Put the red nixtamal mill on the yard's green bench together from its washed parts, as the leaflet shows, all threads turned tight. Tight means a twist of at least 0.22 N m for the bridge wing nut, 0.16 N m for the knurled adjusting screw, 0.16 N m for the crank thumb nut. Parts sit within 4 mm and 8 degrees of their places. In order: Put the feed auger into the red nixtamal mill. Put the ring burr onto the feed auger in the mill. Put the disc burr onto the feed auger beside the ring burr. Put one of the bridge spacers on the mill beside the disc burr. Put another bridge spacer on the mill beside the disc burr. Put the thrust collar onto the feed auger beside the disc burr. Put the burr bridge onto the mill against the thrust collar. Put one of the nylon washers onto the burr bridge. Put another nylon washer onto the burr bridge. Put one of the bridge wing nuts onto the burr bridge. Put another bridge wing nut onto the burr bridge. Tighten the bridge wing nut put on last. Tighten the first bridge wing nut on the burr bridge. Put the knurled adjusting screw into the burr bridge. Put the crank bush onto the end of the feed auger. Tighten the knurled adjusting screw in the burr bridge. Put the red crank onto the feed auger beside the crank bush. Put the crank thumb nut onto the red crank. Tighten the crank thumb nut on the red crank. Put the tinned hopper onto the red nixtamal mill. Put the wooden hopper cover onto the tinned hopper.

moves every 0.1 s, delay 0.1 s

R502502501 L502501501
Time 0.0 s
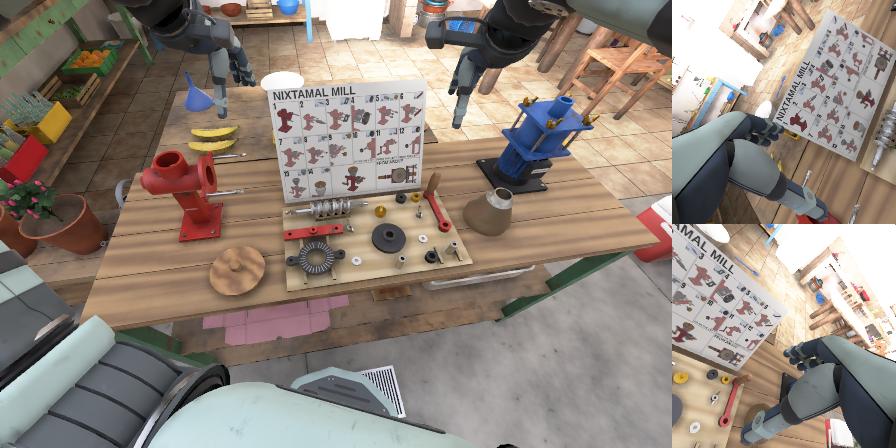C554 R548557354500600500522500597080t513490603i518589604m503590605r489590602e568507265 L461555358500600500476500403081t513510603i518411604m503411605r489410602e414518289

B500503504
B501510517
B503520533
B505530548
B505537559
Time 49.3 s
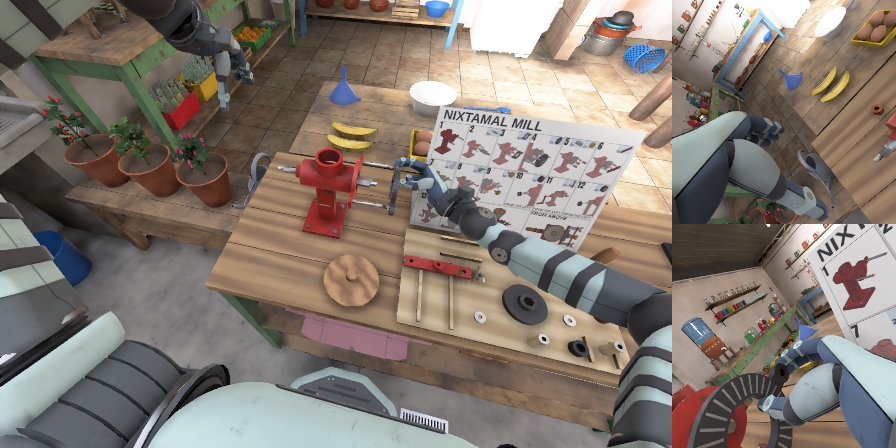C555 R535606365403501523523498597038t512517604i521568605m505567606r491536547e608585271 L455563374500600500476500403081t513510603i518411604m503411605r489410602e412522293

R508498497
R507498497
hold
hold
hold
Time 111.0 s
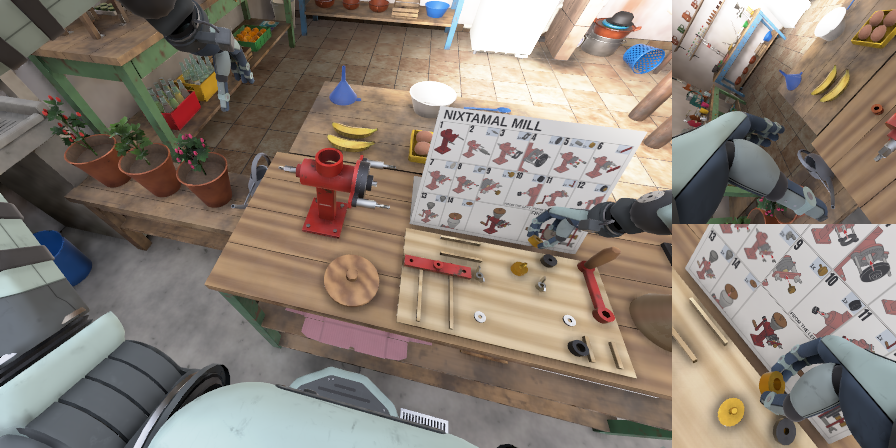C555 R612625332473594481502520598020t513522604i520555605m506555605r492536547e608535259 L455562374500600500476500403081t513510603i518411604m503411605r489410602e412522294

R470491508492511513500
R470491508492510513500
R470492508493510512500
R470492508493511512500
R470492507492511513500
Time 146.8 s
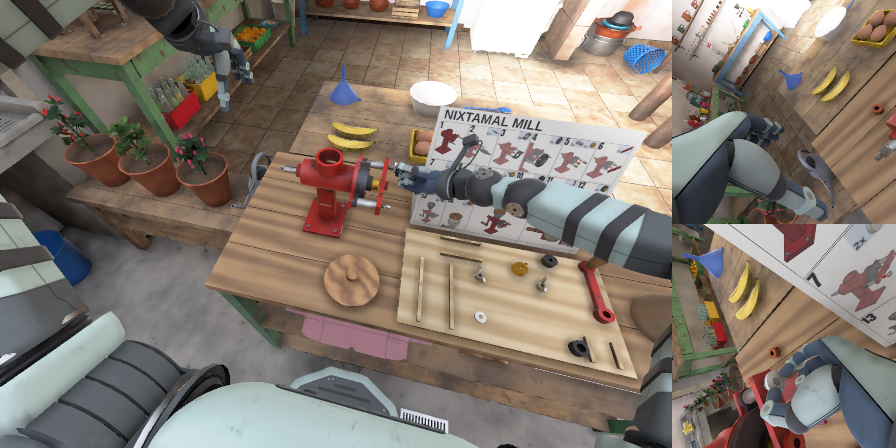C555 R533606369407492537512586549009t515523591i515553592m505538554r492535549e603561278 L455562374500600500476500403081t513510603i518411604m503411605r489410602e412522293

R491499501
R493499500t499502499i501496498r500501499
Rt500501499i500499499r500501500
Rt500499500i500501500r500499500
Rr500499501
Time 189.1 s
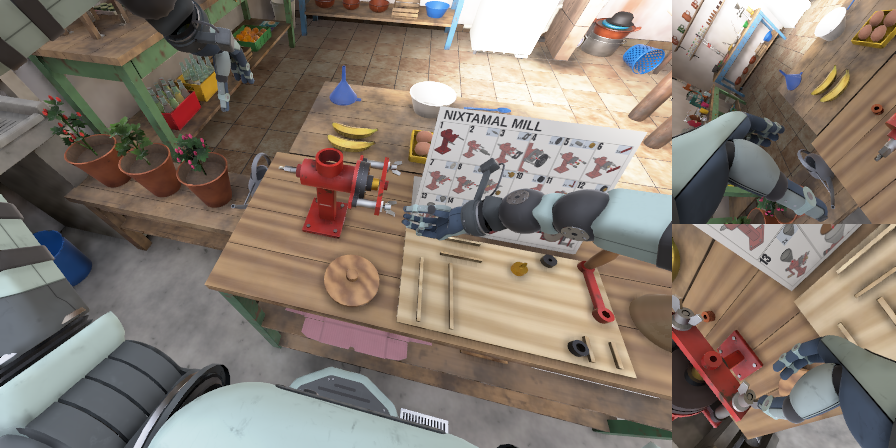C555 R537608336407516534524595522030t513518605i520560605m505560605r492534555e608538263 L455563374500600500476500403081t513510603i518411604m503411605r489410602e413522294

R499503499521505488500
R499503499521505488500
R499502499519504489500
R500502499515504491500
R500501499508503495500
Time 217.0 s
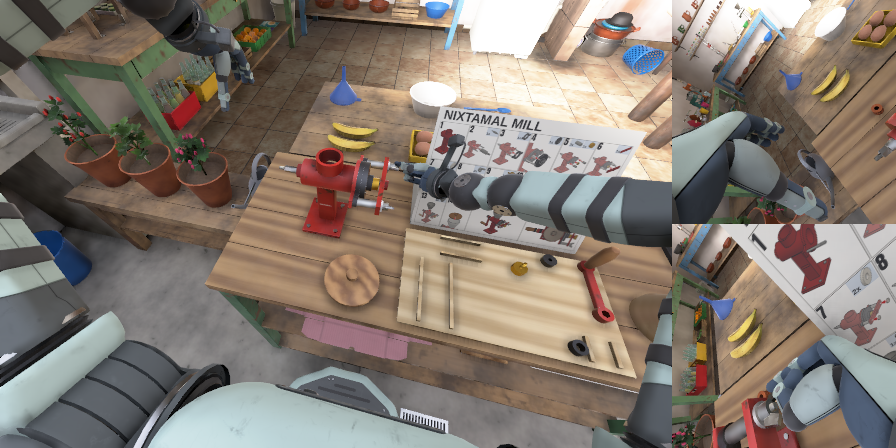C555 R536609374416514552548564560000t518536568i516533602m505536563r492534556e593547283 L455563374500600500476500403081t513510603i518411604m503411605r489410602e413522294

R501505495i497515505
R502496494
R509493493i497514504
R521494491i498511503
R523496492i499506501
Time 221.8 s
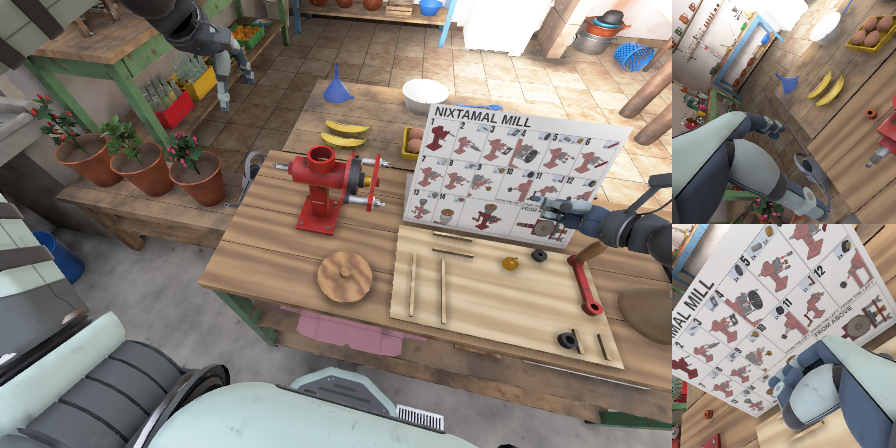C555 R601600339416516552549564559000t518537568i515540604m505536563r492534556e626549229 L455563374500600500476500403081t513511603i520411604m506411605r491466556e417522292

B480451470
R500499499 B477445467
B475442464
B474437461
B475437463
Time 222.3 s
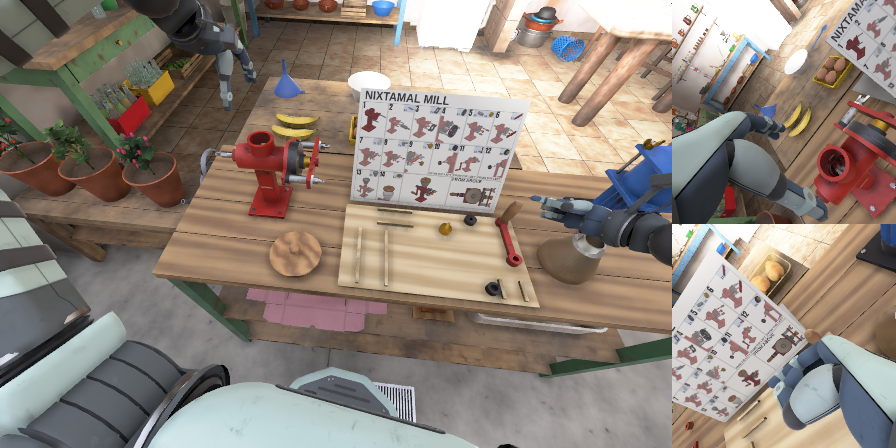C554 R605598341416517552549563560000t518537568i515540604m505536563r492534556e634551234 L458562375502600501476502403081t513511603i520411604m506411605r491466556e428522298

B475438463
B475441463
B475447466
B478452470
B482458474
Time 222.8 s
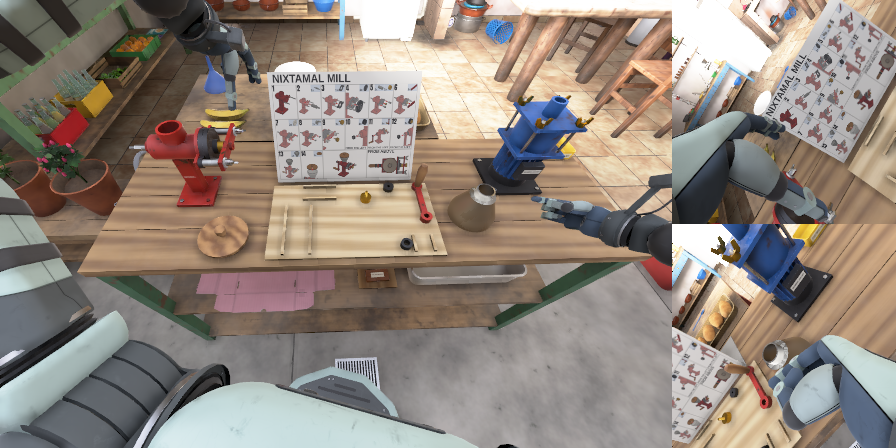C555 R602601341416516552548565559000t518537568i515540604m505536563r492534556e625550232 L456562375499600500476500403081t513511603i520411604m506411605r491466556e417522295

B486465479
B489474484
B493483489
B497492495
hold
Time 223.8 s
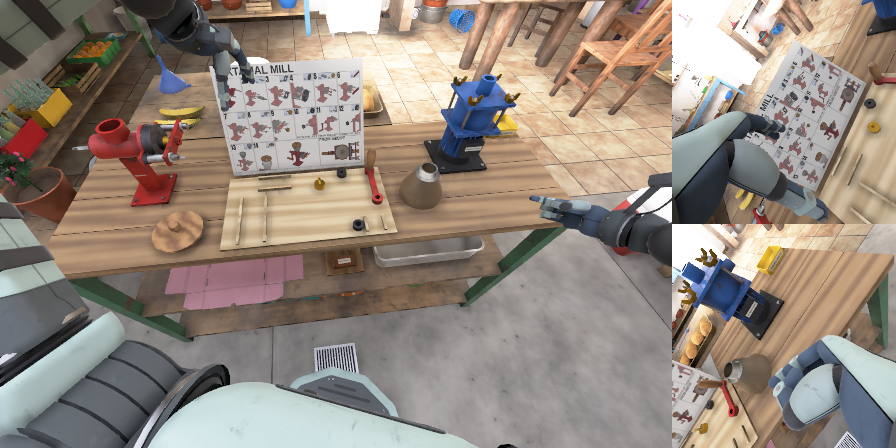C555 R601600340416516552549565559000t518537568i515540604m505536563r492534556e623549233 L455562374500600500476500403081t513511603i520411604m506411605r491466556e413522294

hold
hold
hold
L508516503500501500500t500499500i500504501m500501500
L518534509500503500500t500496501i500507501m500505500
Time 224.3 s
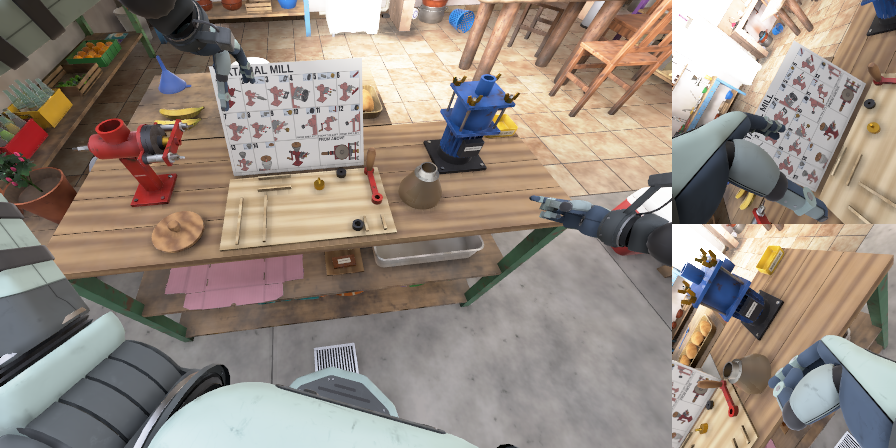C555 R601600340416516552549565559000t518537568i515540604m505536563r492534556e623549233 L455562374500600500476500403081t513511603i520411604m506411605r491466556e413522294

L522544513500503500500t500492501i500510501m500508500
L523546513500504500500t500490501i500510500m500510500
L524547513500504500500t500489500i500510500m500511500
L524546512501504500500t500489500i500510500m500511500
L524546512501503500500t500490500i500504500m500510500
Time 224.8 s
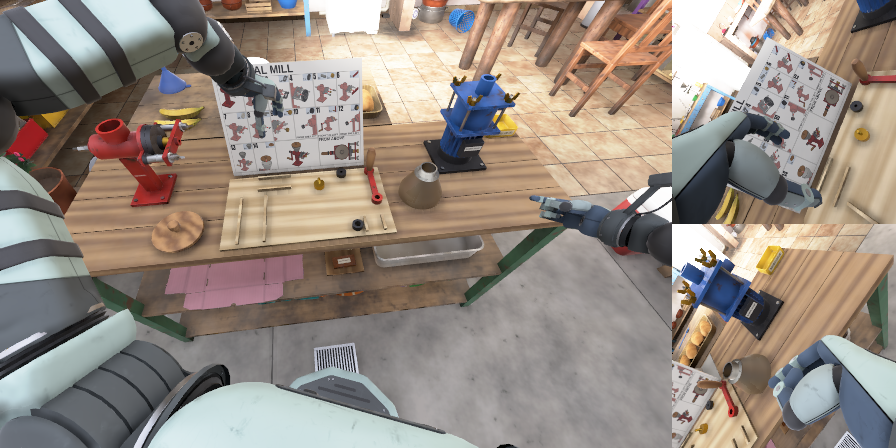C555 R601600340416516552549565559000t518537568i515540604m505536563r492534556e622549233 L467585380500600499470499405063t513499605i520425605m505422605r491466556e417529303

L524547513501503499500t500495500i500504500m500505500e517524523
L524546513500504499500t500496500e519526523
L523546513500504500500t501484498i500509499m500507499r500500498
L522546512501504500500t500499500i500501500m500502500r500500499
L520546510501503500500
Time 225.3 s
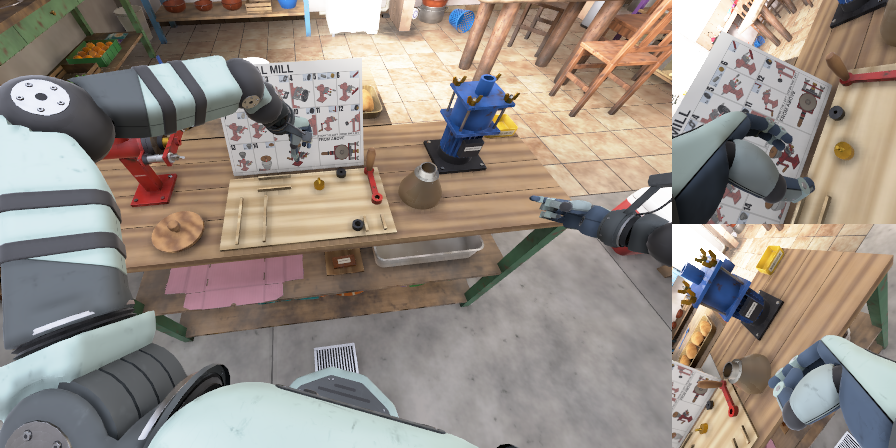C555 R601601340416516552549565559000t518537568i515540604m505536563r492534556e622549233 L482613388500600500463500407035t513483604i520436605m505434605r491466555e429544317

L512540506r500500501
L504533502
L500518500t500501500
hold
L499499499500501499500
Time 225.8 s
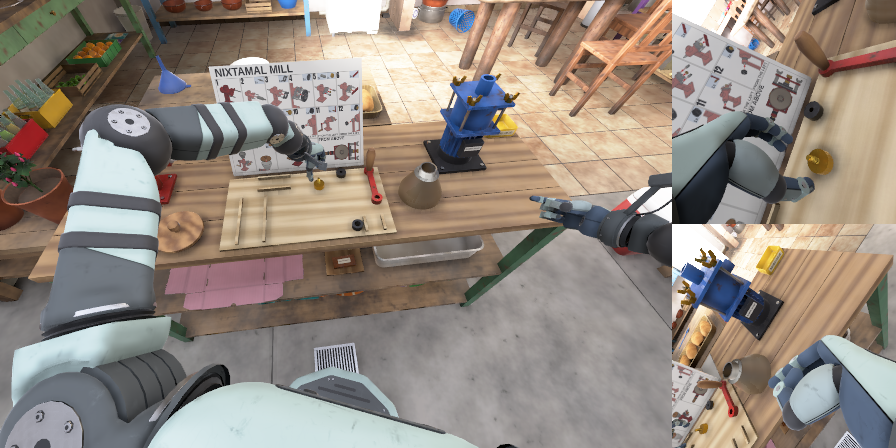C555 R601601340416516552549565559000t518537568i515540604m505536563r492534556e622549232 L487630391500600500461500408044t513489605i520433606m505433605r491466556e434551320

hold
L499500499500500500500
L499501499
L501509500
L502517501
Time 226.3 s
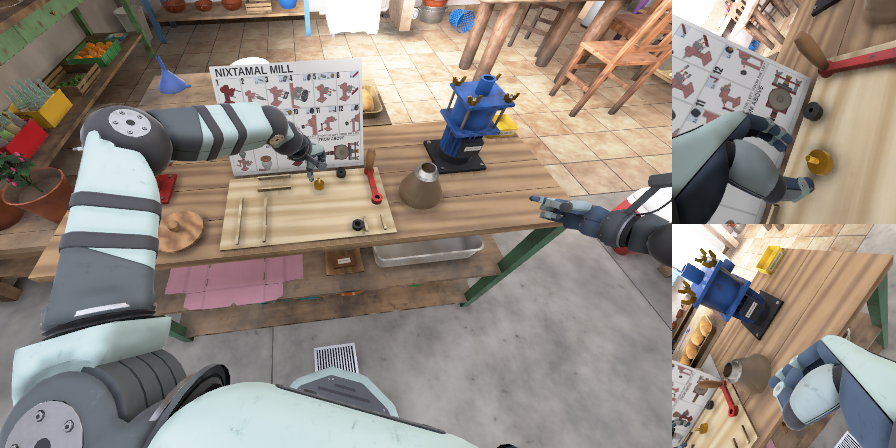C555 R601601340416516552548565559000t518537568i515540604m505536563r492534556e622549233 L487630391500600500461500408044t513489604i520433606m505433605r491466556e434551320

L501520501500500501500
L500520500
L500518499
L499516499
L499510499
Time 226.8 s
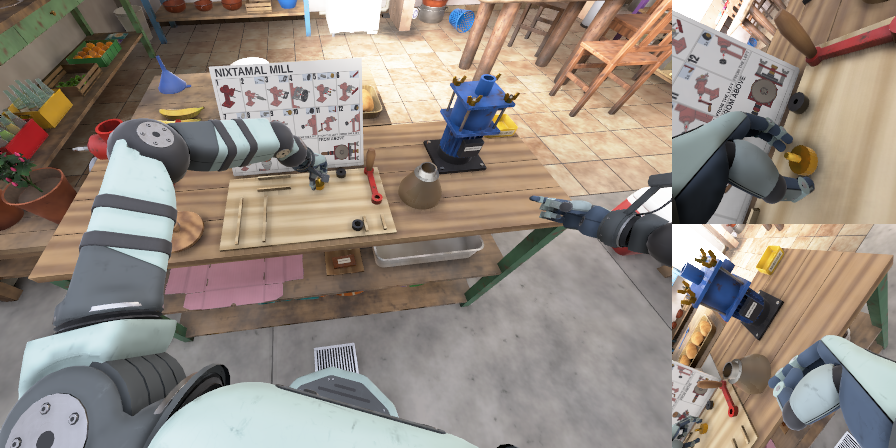C555 R600601340416516552548565559000t518537568i515540604m505536563r492534556e622549233 L488641391499600500461499408044t513489604i520433606m505433605r491466556e437557322

hold
hold
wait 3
L498499499
hold
hold
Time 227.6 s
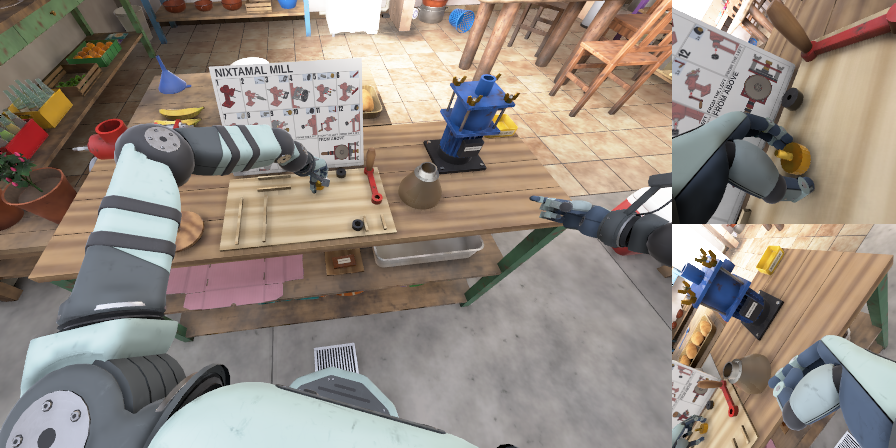C555 R601601340416516552548565559000t518537568i515540604m505536563r492534556e622549233 L488643391499600500461500408044t513489604i520433606m505433605r491466556e437559323

hold
L499499498
L499498498t500498500i500502500m500502500e498504500
Lt500495500i500505500m500505500e499503500
Lt500495500i500505500m500505500
Lt500495500i500506500m500505500
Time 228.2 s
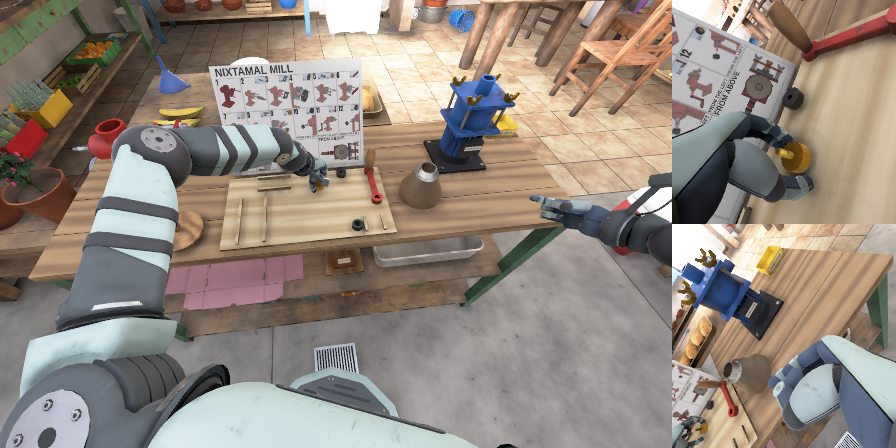C555 R601601340416516552548565559000t518537568i515540604m505536563r492534556e622549233 L487643391499600500461500408036t513486605i520437606m505437605r491466556e436559322

Lt500496500i500506500m500505500
Lt500496500i500506500m500505500
Lt500496500i500506500m500505500
Lt500501500i500501500m500505500
Lt500499500i500503500m500501500
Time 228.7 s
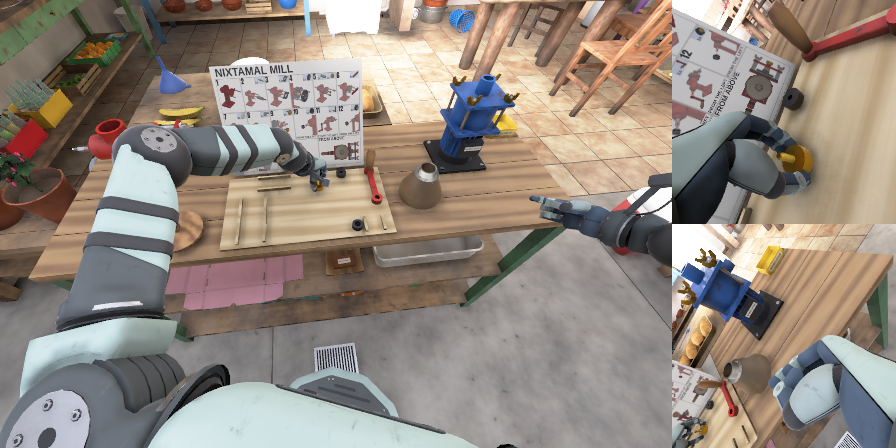C555 R601601340416516552548565559000t518537568i515540604m505536563r492534556e622549233 L487643391499600500461500408027t513483605i520443606m505444606r491466556e436559322

Lt500491499i499505499m500502499r500500499
Lt501484497i499508498m500504498r500500497
Lt502480495i499510497m499507497
Lr500500498
Lt502481495i498512497m500509497r500500498
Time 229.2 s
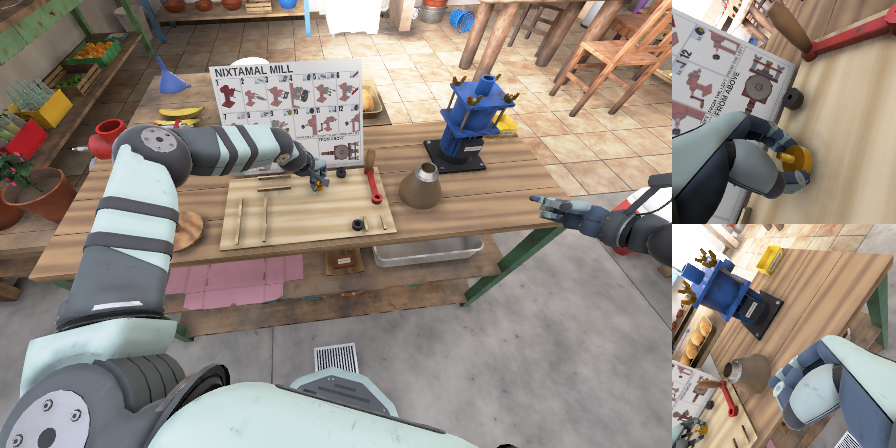C555 R601601340416516552548565559000t518537568i515540604m505536563r492534556e622549233 L487643391499600500461500408024t512481605i520443606m505444605r491466553e436559322

Lr500500498
Lr500500498
hold
Ri500499500 Lr500499498
Rt500500507i499506502m500500503
Rt498493524i500523504m500504518
Rt496473535i501534503m499524536 Lm499508497r500499498
Rt496458528i504536499m499544536
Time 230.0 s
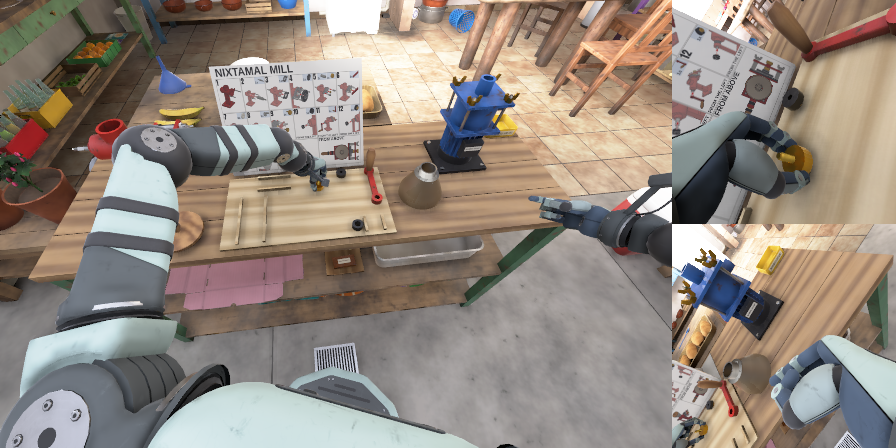C555 R600601340416516552548565559000t517534584i514554608m505537576r492534556e622549233 L487643391499600500461500408024t512481605i520444606m506444605r491465549e436559322

Rt497462512i505528496m500542521
Rt499476499i504516496m502531505
Rm502515500
hold
Rt500498500
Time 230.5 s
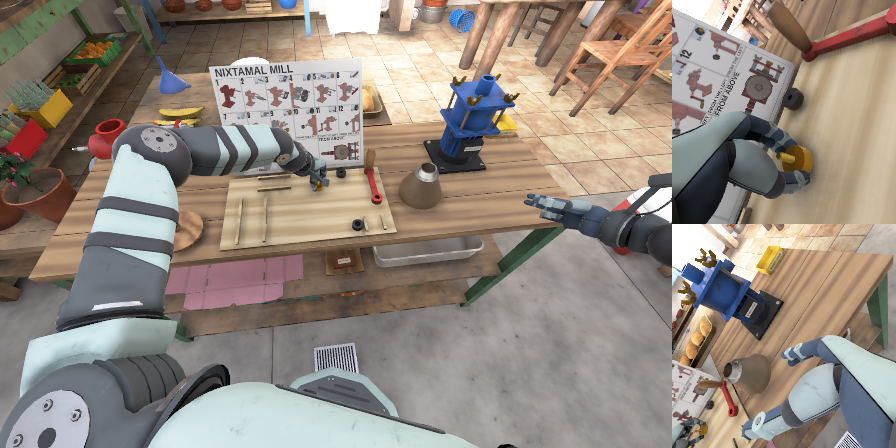C555 R601601340416516552548565559080t513491603i519585606m505588605r492534556e622549233 L487643391499600500461500408024t512481605i520444606m505444605r491465547e436559322

Rm500501500
hold
hold
R481496494496498503500t500502501i501500500m500498500 L500483497500500498500
R462494488492496506500t500505501i501497500m500494500 L501467493500500496500
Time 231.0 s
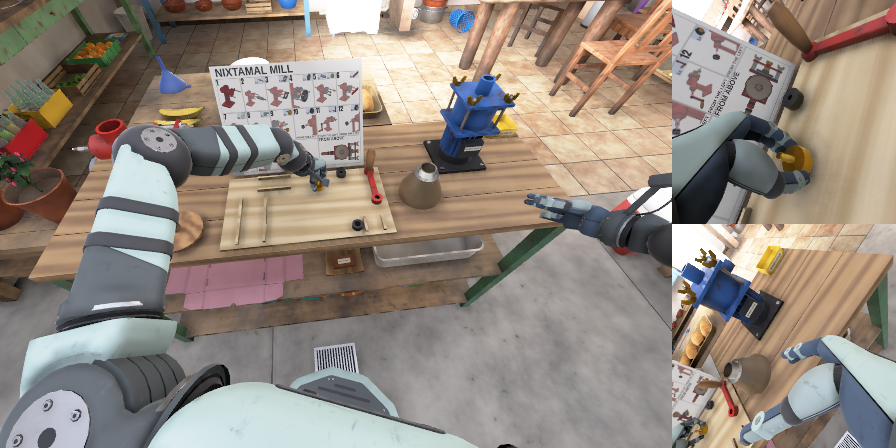C555 R601601340416516552548565559080t513489603i519585606m505589605r492534556e622549233 L487643391499600500461500408024t512481605i520444606m505444605r491465547e436559322

R452492485491495507500t500508501i500494500m500491500 L504464485499500491500
R450492484490494507500t500510501i500493499m500490500 L507471476497501485500
R449492485489494508500t500510500m500490500 L509477473496501482500
R449494485489494508500i500494499m500489500 L510481472497501481500
R449494485489494508500t500504498i500496499m500495500 L510484472497501481500
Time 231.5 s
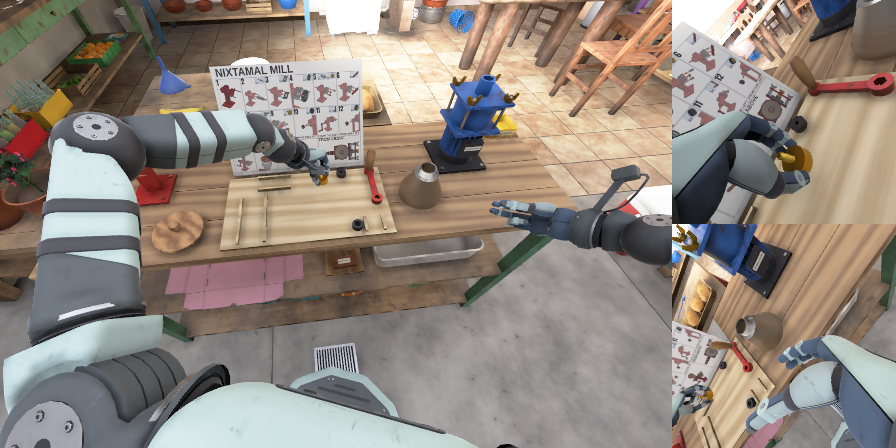C555 R574597332409512540532581549060t513503606i520576605m505576605r492534556e620543234 L492626381523597496460505408024t512481605i520444606m505445605r491465547e420552316

R449493484489494508500t499503499i500495500m500495500 L511483472496501481500e470512488
R450493484490494508500i500496500 L510483472496501481500
R450493485490494508500t500505500 L510484471497501481500
R450493485489494508500i500498500r500500499 L511484471497501481500
R452494486490495507500t500499500r500500499 L511484472496501481500
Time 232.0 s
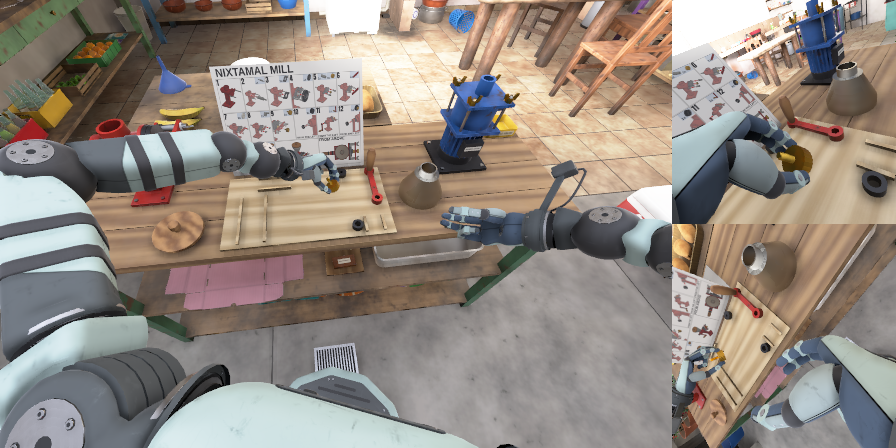C555 R549594324404505529516592535049t512507605i520569605m505569605r492534556e617538241 L498618367552585490462513408024t512481605i520444606m505445605r491465547e407557311

R457495492493496506500t500501500r500499500 L511484472496501481500
R466497498496498503500r500500501 L511484471497501482500
R481499499 L511484471497501482500
L511485471497501481500
L513485471497501481500
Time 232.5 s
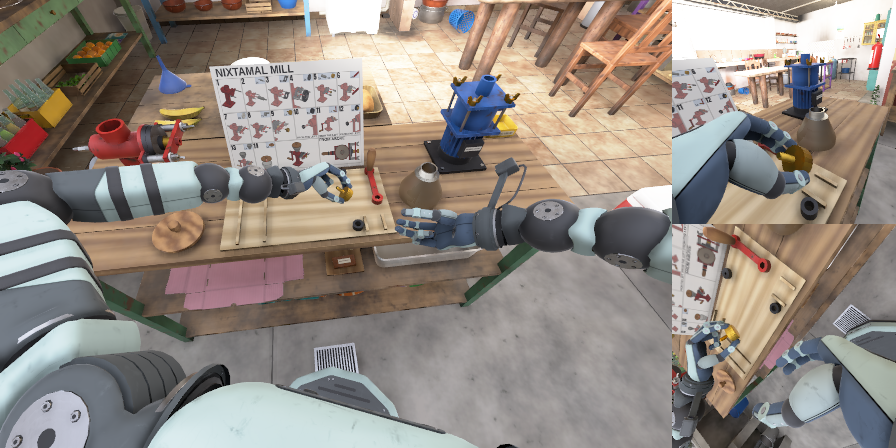C555 R529592320403501523507597525047t513509605i520568605m505569605r492534556e612534251 L506608350580558483467519408024t512481605i520444606m505445605r491465547e398566304

R501499499 L513484471497501481500
L512485471497501481500
L512485471497501481500
L513485471497501481500
L513485471497501481500
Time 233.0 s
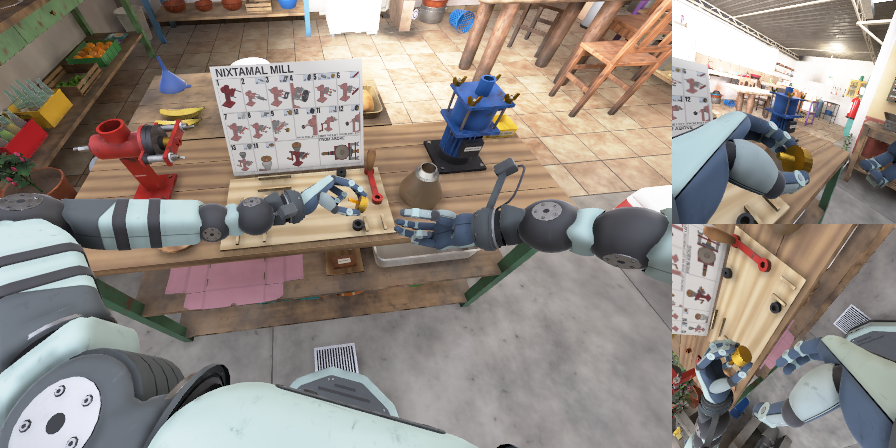C555 R529592321403500523506597525046t513509605i520568605m505569605r492534556e611534251 L512599336593529480472524407024t512481605i520444606m505445605r491465547e396572303

L512486472497501482500
L511487475497501485500
L507492485498501491500
hold
hold
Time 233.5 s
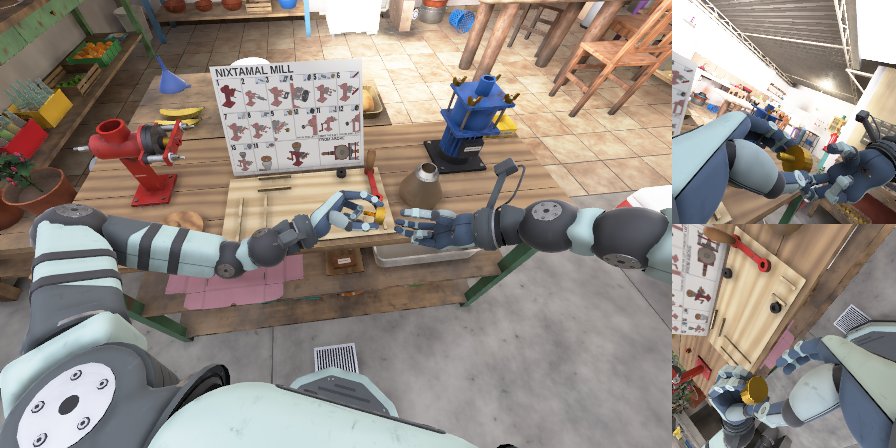C555 R529592321403500523506597525046t513509605i520568605m505569605r492534556e611534251 L518592323597501477478525406024t512481605i520444606m505445605r491465547e401581306

hold
hold
hold
R501500499 L500500499
hold
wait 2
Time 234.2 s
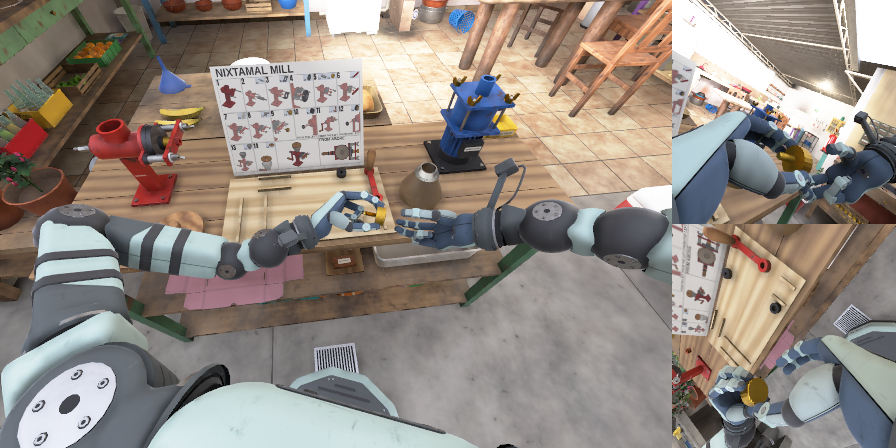C555 R529592321403500523506597525046t513509605i520568605m505569605r492534556e611534251 L518592323597501477478525406024t512481605i520444606m505445605r491465547e401582306

R491498500501500501500 Le500503499
R482496501501500502500
R480497502
R483499503
R490500502
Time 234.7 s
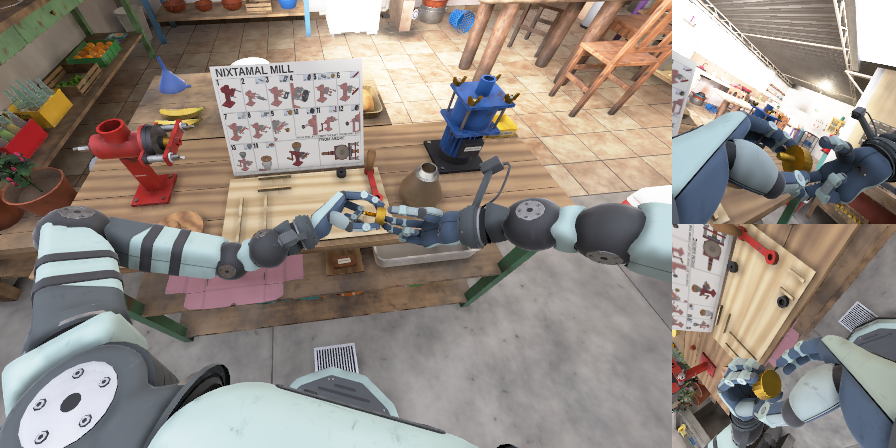C555 R522591322403499523505597526046t513509605i520568605m505569605r492534556e609533255 L518592323597501477478525406024t512481605i520444606m505445605r491465547e401582306

hold
R500499498 L501499498
Rt500502500i500498500m500498500
Rt500505500i500495500m500495500
Rm500495500
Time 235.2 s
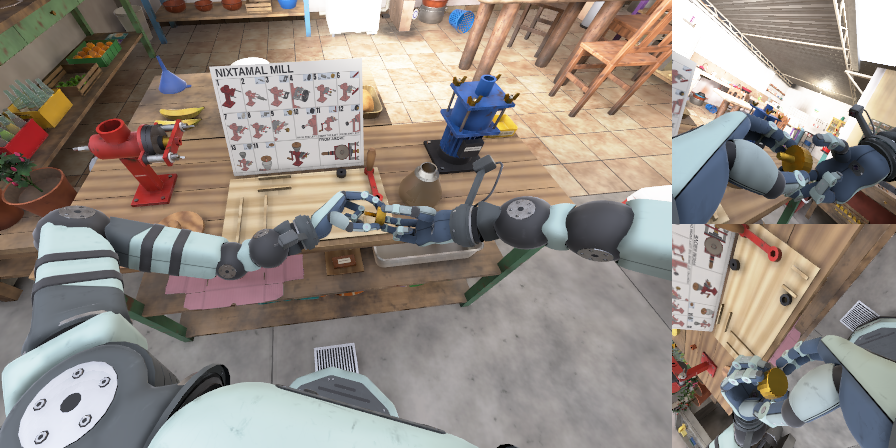C555 R521591322403498523505597526044t513510605i520567605m505568605r492534556e607532257 L518592323597501477478525406024t512481605i520444606m505445605r491465547e401582306

Rt500505500i500495500m500495500
Rt500504500i500495500m500495500
Rt500504500i500495500m500495500
Rt500504500i500498500m500495500
Rt500505500i500501500m500501500
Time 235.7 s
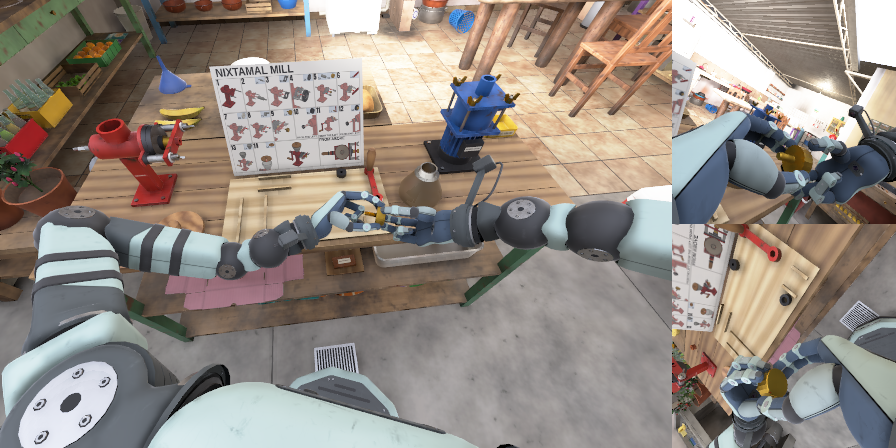C555 R521591322403499523505597526031t513517605i520560605m505561605r492534556e607532257 L518592323597501477478525406024t512481605i520444606m505445605r491465547e401582306

R500499499t500505500
Rt500505500
Rt500505500
Rt500502499i500498499m500498499
Rt500508498i500494499m500494499r500500498
Rt501514496i499491499m500491498
Rt501516495i499491499r500500497 Lt503481495i498513496m500507498r500499499
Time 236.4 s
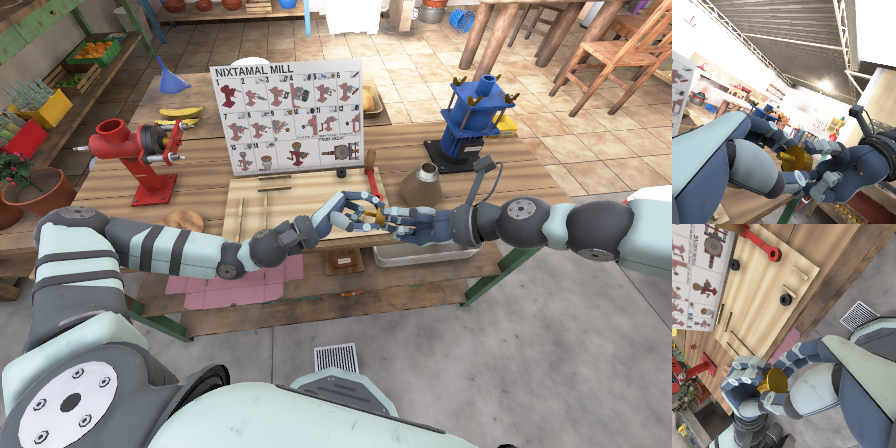C555 R521591322403498523505597526025t513523604i520561605m505561605r492534555e608532257 L518592323597501477478525406024t512481605i520444606m505445605r491465547e401582306

Rt502517495m500491497
Rr500500498
Ri499491498r500500498
Rr500500498
Lt502485496i499510497m500505498
Rr500500498 Lt501495499i500503499m500502499
Lt500501500i500499500m500499500
hold
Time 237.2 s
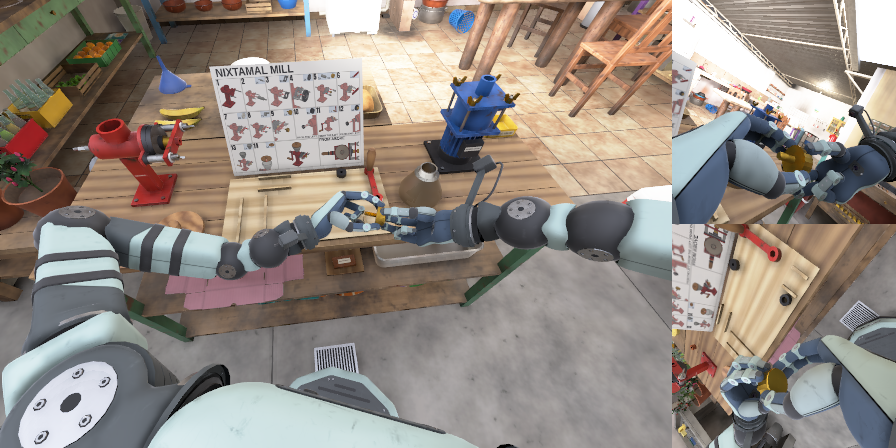C555 R521591322403499523505597526024t513523604i520560605m505560605r492534550e607532257 L518592323597501477478525406026t513482605i520443606m505444605r491464546e401582306

Rr500501498 Li499499500m500499500
Lt500501500m500499500
Lt500503500i500497500m500497500
Lt500506500i500492500m500493500r500501503
Rr500501499 Lt500508500i500490499m500490500r500502505
Lm500492500r500502505
Lt500502500r500501505
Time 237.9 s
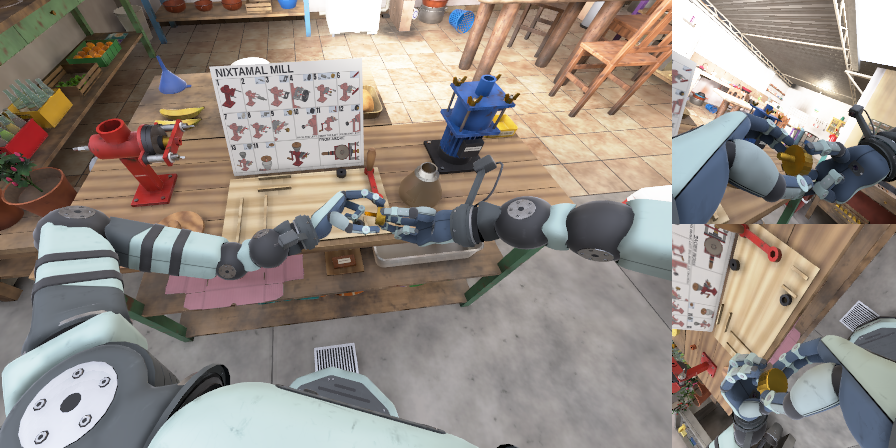C555 R521591322403499523505597526024t513523604i520560605m506560605r492535547e607532257 L518592323597501477478525406041t512489605i519434606m505436606r491465549e401582306

Li501499500r500501504
hold
hold
R507499497 L481500504500500501500t500499500r500500501
R514499495 L465501509500499504500t500498500i500501500m500501500
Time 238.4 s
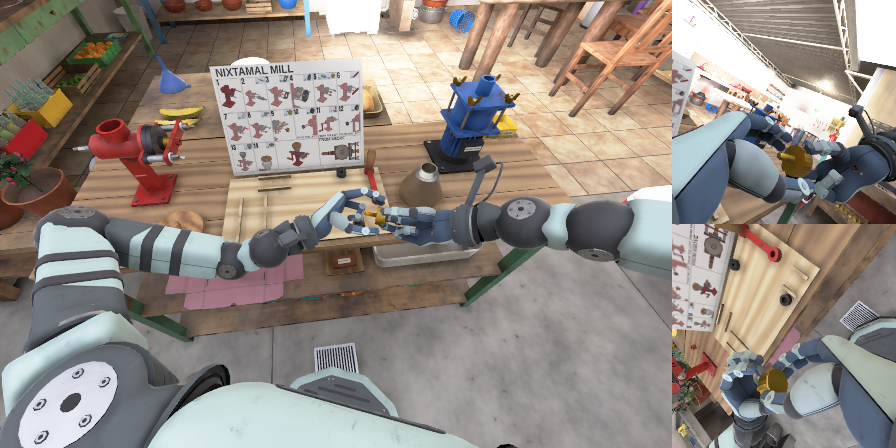C555 R521591322403499523505597526024t513523604i520560605m506560605r492536547e607532257 L518592323597501477478525406047t512491605i520431605m505432606r491467555e401582306

R516499494 L471503512500497512500t501495499i500502500m500503499
R515499495 L487506514500496520500t500499500i500501500m500501500
R510500497 L499508516500495524500
R505501499 L504509516500494526500
L506509515501494526500
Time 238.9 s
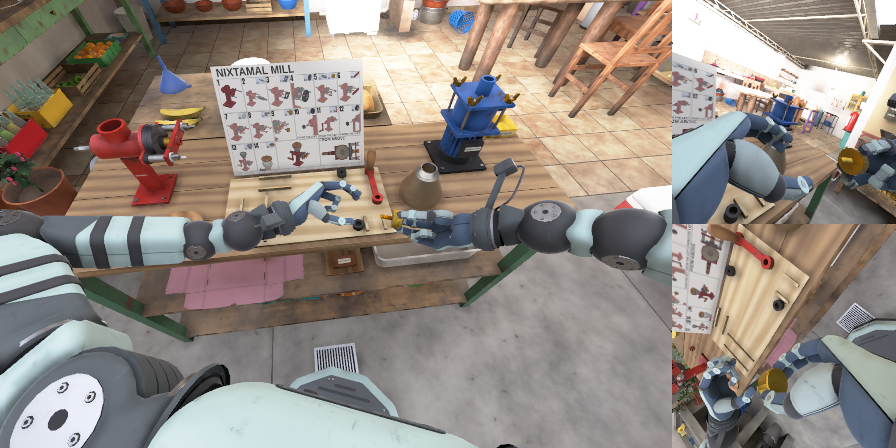C555 R528591320403499523505597526024t513523604i520560605m506560605r492536547e612534251 L508596332594531484477518404043t512489605i520432605m505433605r491466555e392569298

L506509514501494526500
L506508514500494526500e527468522
L507508514500495527500e535465524
L507509515500495527500e544461524
L507510515500494527500
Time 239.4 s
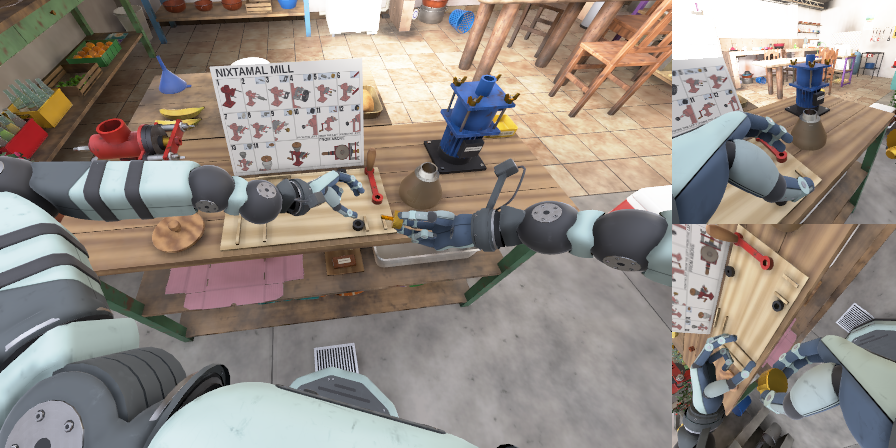C555 R528591320403499523505597526024t513523604i520560605m506560605r492536547e612534251 L511603340570571492480509402044t512489605i520432605m505433606r491466555e407551309

R500499499 L507513514501494527500
L507516514501494526500
L507521514500494526500
L507525515500494526500
L507531514501494525500
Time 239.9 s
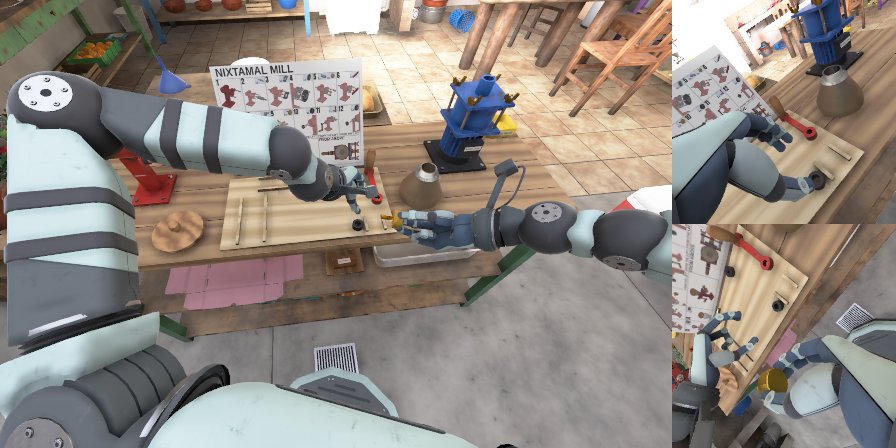C555 R528591320403499523505597526024t513523604i520560605m506560605r492536547e611534251 L513612348533594498487502401044t512489605i520432605m505433606r491466555e433538315

L507535512501495523500
L504534507500497515500
L501530502500499507500e522521506
L498518500
hold
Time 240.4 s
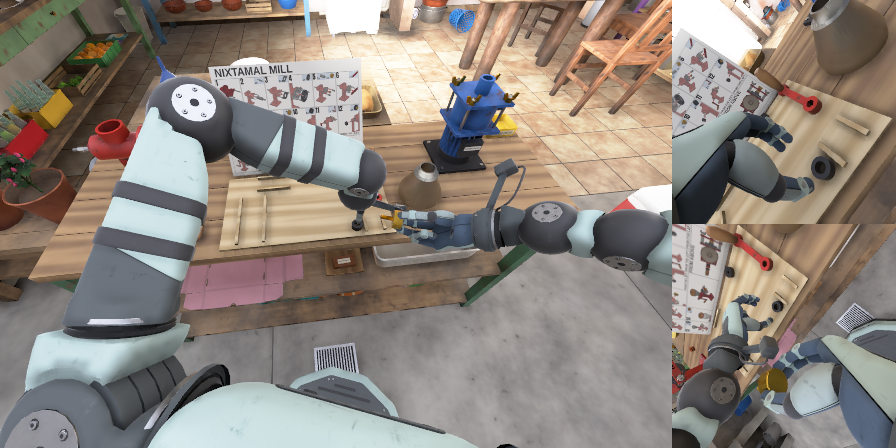C555 R528591320403498523505597526024t513523604i520560605m506560605r492536547e611534251 L515631354500600500494500400044t512489605i520432605m505433606r491466555e460544318

L499500499
hold
L500501499
L500511499
L500521498
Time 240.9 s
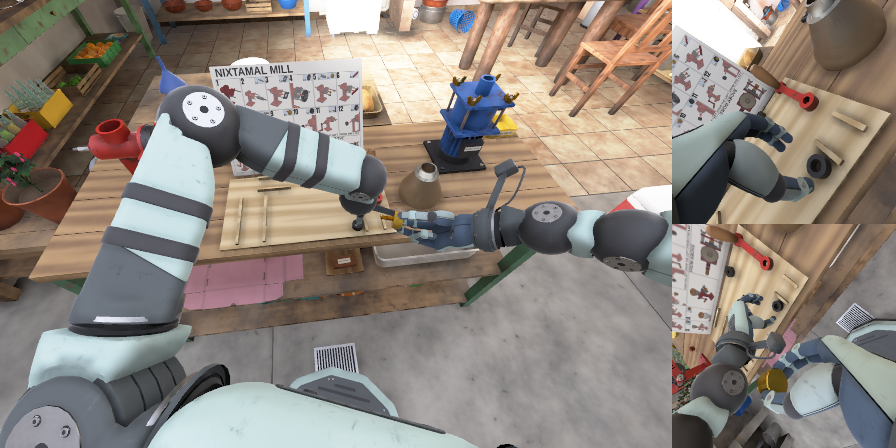C555 R528591320403498523505597526024t513523604i520560605m506560605r492536547e611534251 L515632354500600500494500400044t512489605i520432605m505433606r491466555e461546319

L499522498500499500500
L499517499
L499514499
L499511499
L499506498
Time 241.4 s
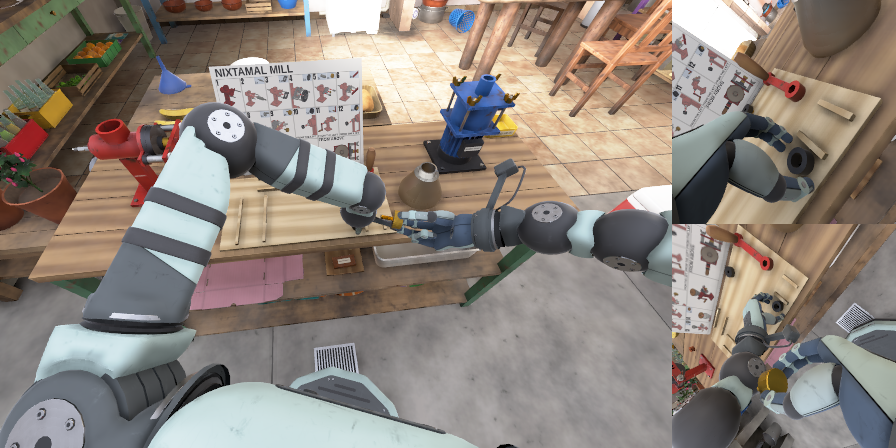C555 R528591320403499523505597526024t513523604i520560605m506560605r492536547e611534251 L515642353500600500495500400044t512489605i520432605m505433606r491466555e463551320

hold
hold
R499499499
L499499500
hold
Lt500497500i500504500m500504500
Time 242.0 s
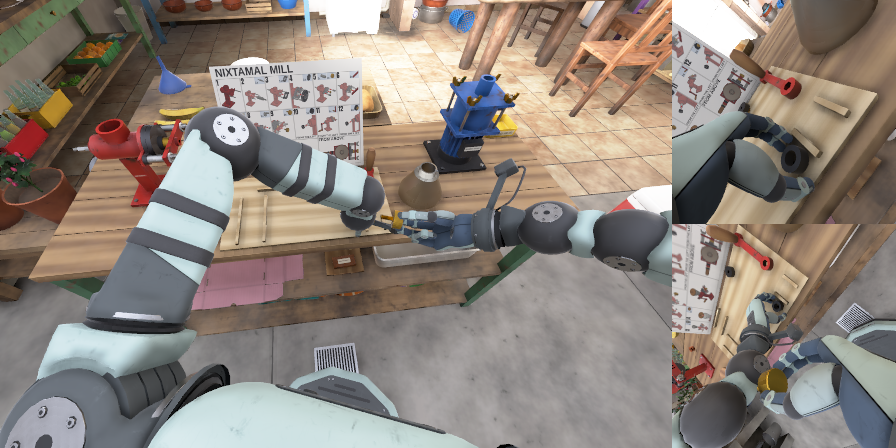C555 R528591320403499523505597526024t513523604i520560605m506560605r492536547e611534251 L515643353500600500495500400044t512489605i520432605m505433606r491466555e464552320

Lt500496500i500505500m500505500
Lt500496500i500505500m500505500
Lt500496500i500505500m500506500
Lt500495500i500505500m500505500
Lt500495500i500506500m500506500
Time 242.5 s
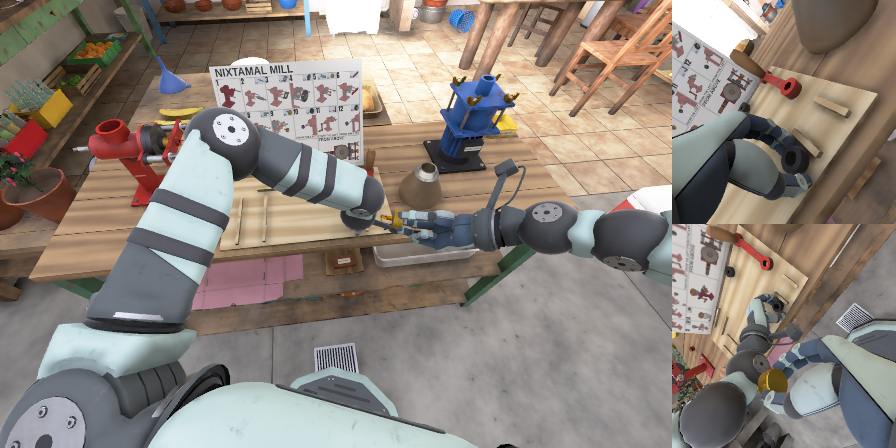C555 R528591320403498523505597526024t513523604i520560605m506560605r492536547e611534251 L515643353500600500495500400030t513483605i520440605m505441606r491466555e464552320

Lt500495500i500506500m500506500
Lt500495500i500506500m500506500
Lt500498499i500502499m500501499
Lt500491498i499503499m500503498r500500499
Lt501484496i499505498m500506497r500500498
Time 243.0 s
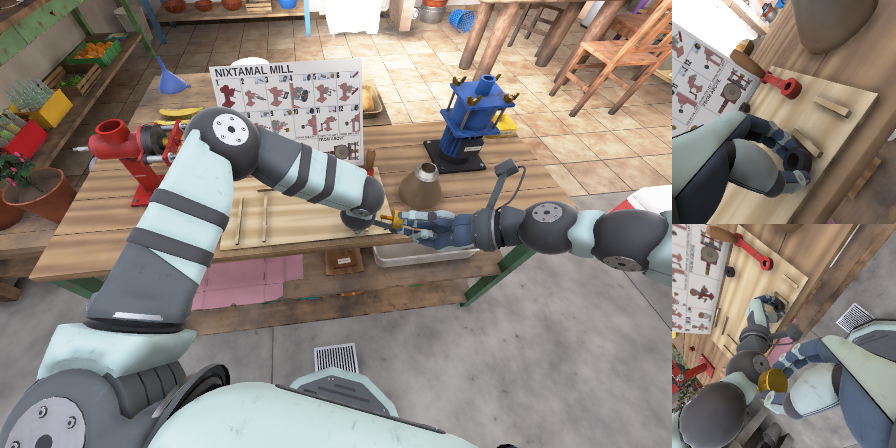C555 R528591320403498523505597526024t513523604i520560605m506560605r492536547e611534251 L515643353500600500495500400024t513481605i520444605m505445605r491466555e464552320

Lt502481495i498508498m500508497r500500497
Li499509498
Lm500509497r500500498
Li499510497r500500498
Lr500500498
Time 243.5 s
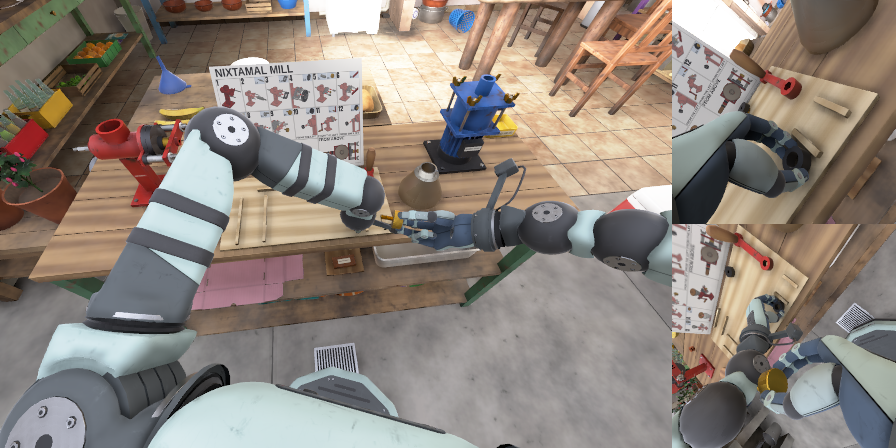C555 R528591320403499523505597526024t513523604i520560605m506560605r492536547e611534251 L515643353500600500495500400021t513479604i521445606m505445605r491466552e464552320

hold
Lr500499498
hold
L498499499
Lr500499498
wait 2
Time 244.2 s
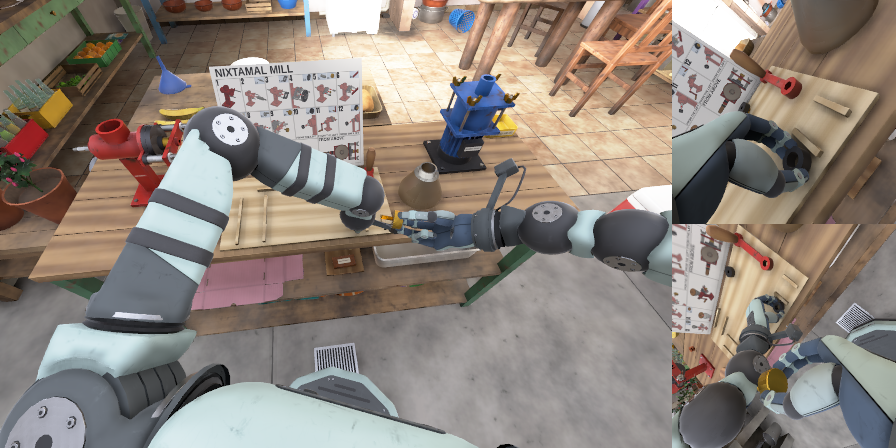C555 R528591320403499523505597526024t513523604i520560605m506560605r492536547e611534251 L515643353500600500495500400021t513479605i521445605m505446605r491465548e463552320

R503499514507500498500 L497480499499500498500
R507499529515500496500 L494462498498499496500
R508498535518500495500 L488463497496497491500
R508498535518500495500 L482473495493496486500
R507499533516500496500m499493499 L480478494491495483500e445498499
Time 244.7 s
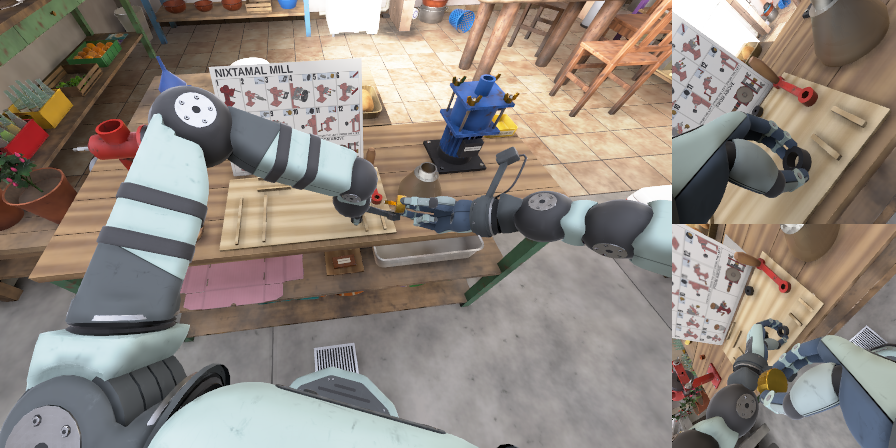C555 R531591333403499523510589545024t513523605i520560605m506560605r492536547e609536257 L512630353510599496497496400021t513479605i521445605m505446605r491465547e449543319

R507499528514500496500 L479482494491495483500
R505499516509500498500 L479483494491495483500
R501499504 L480482494491496484500
L479481492491496484500
L477480492491495483500
